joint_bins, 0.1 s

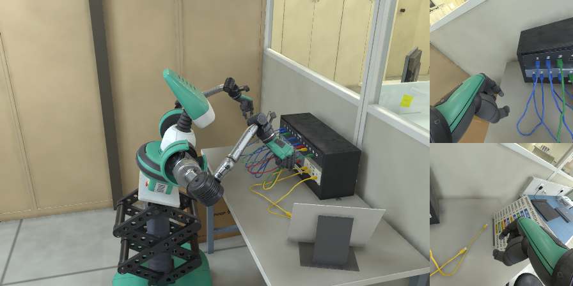R joints 153 80 -96 120 -99 101 -103, 484 -345 1049, 13 15 -98, 77 -64 0, 15, tips 15 26 125, 15 68 126, 6 44 74, -10 40 66, -21 39 60. L joints 110 83 -58 124 -105 100 -102, 490 344 1008, 14 -17 -98, -76 -65 0, 14, tips 15 -27 124, 15 -68 126, 6 -43 74, -10 -40 66, -21 -39 59. Torso joints 116. Base. Camera 18 -1687 1776, 13 90 -41, 99 -14 0

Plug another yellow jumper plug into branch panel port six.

128 128 128 128 128 128 128 39 128 128 128 128 128 128 128 128 128 128 128 128 128 128 128 132 122 132 124 131 134 128 37 128 128 128 128 128 128 128 128 128 128 128 128 128 128 128 128 128 128 128
